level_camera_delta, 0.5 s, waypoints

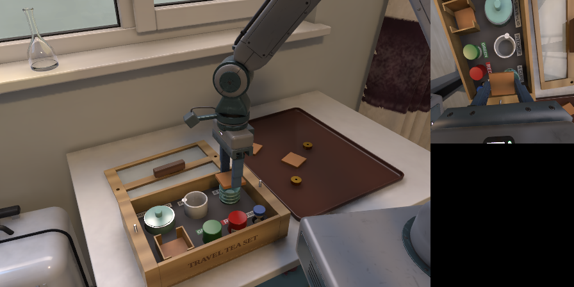R 28 473 595, -2 99 -10, -36 9 93, 53. Base. Camera 594, -1 55 84, 100 1 0

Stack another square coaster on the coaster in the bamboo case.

R384508357488489504490 B500500500
